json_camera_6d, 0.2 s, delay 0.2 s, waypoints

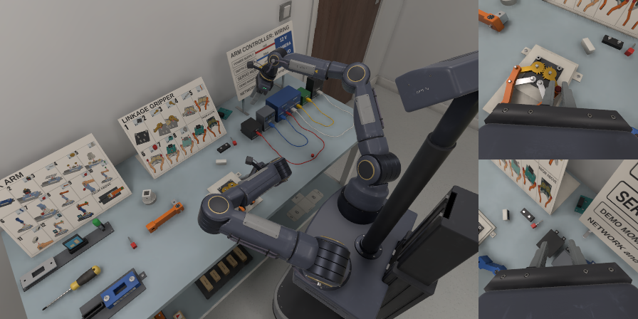R 63 -280 1304, -42 59 69, 2 -76 65, 41. L 13 90 1182, -59 25 77, 42 -71 56, 13. Base. Camera 1007, -6 -64 -76
{"right": {"position": [0.063, -0.280, 1.304], "rotation": [-0.909, -0.283, -0.305, 0.018, -0.759, 0.651], "gripper": 0.041}, "left": {"position": [0.013, 0.090, 1.182], "rotation": [-0.687, -0.655, -0.314, 0.424, -0.713, 0.558], "gripper": 0.013}, "base": [0.000, 0.000, 0.000]}

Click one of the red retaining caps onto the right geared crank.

{"right": {"position": [0.062, -0.280, 1.304], "rotation": [-0.909, -0.291, -0.299, 0.029, -0.758, 0.651], "gripper": 0.041}, "left": {"position": [0.013, 0.089, 1.180], "rotation": [-0.689, -0.660, -0.299, 0.427, -0.703, 0.568], "gripper": 0.000}, "base": [0.000, 0.000, 0.001]}
